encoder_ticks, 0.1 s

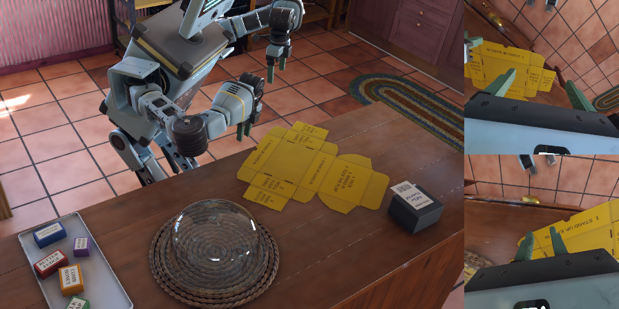R joints 122 34 -84 120 100 -97 98, 395 -115 100, -6 -2 -100, 20 98 -3, 33. L joints 143 32 -83 110 116 -101 82, 410 111 245, 3 0 -100, 0 100 0, 100. Torso joints 395. Base. Camera 936 -1363 1104, -33 71 -63, 89 45 5
3430,2435,1096,3412,3186,942,3166,33,3676,2410,1101,3295,3364,901,2976,100,395,0,0,2048

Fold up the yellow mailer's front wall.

3411,2426,1083,3412,3160,956,3170,0,3632,2365,1072,3245,3295,933,2952,100,394,0,0,2048
